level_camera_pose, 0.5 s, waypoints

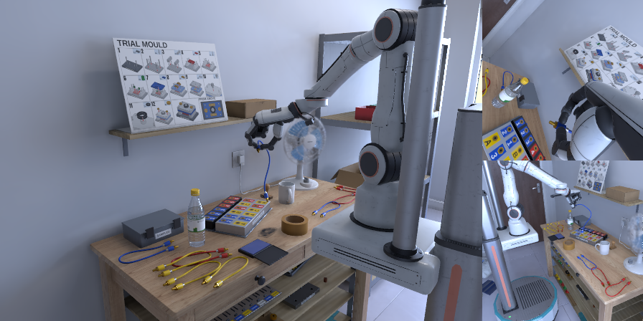R 64 302 1363, -32 91 27, -95 -32 -3, 0, tips 25 51 155, 29 79 158, 9 64 88, -14 62 79, -31 60 72. Base. Camera 641, 0 25 97, 100 0 0
R516575591468591527405468497000t500500500i500500500m500500500r500500500l500500500 B500500500

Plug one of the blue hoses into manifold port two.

R513574591469584544407483468000t504530482i502473481l501500500
